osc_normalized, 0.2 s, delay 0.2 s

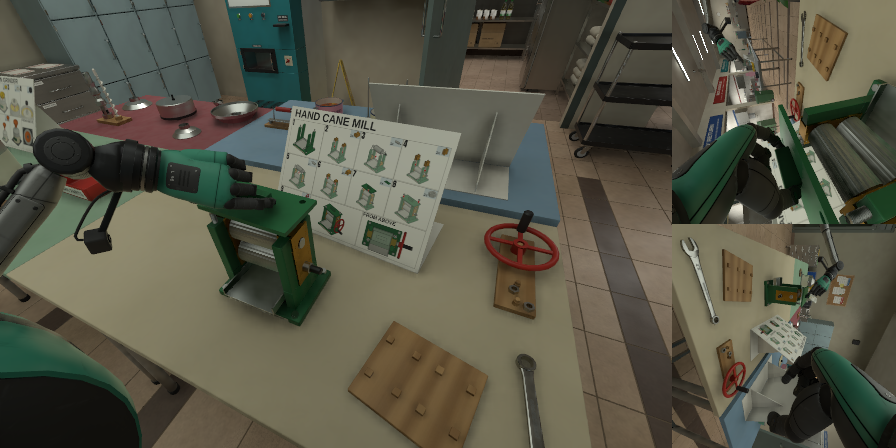R 470 -298 1081, 80 16 -58, -20 98 1, 26, tips 15 19 124, 15 76 125, 6 43 74, -10 40 66, -21 39 60. L 434 358 1041, 82 2 -58, -2 100 0, 31, tips 16 -21 124, 18 -89 124, 6 -45 63, -10 -43 56, -22 -42 51. Base. Head 26 33. Camera 136 40 1306, 68 36 -64, 43 -90 -5

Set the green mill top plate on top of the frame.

[0.000, 0.000, 0.000, 0.000, 0.000, 0.000, 0.46, 0.000, 0.000, 0.000, 0.000, 0.000, 0.000, 0.000, 0.000, 0.000, 0.000, 0.000, 0.000, 0.000, 0.000, 0.000, 0.001, 0.030, -0.023, -0.021, -0.020, 0.017, 0.68, 0.000, 0.000, 0.000, 0.000, 0.000, 0.000, 0.000, 0.000, 0.000, 0.000, 0.000, 0.000, 0.000, 0.000, 0.000, 0.000, 0.000, 0.000, 0.000, 0.000]
